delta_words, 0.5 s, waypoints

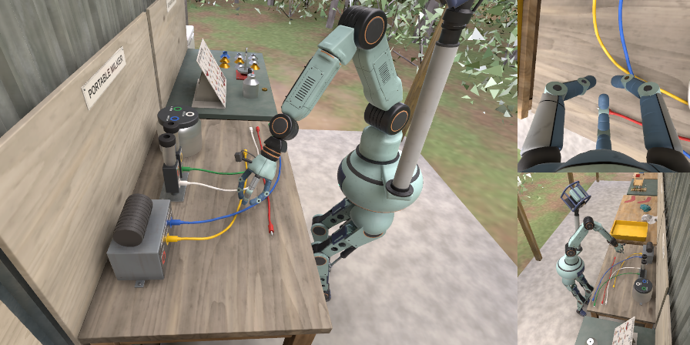R 15 647 668, -39 84 -39, 19 48 86, 27, tips 0 -22 147, 18 11 147, -19 11 147. Base. Camera 1607, 5 63 78, 100 -8 0

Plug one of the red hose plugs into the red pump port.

R right 69 down 37 away 44 tipnear 11 ccw 21 tipright 9 close 1t500500500i500500500m500500500
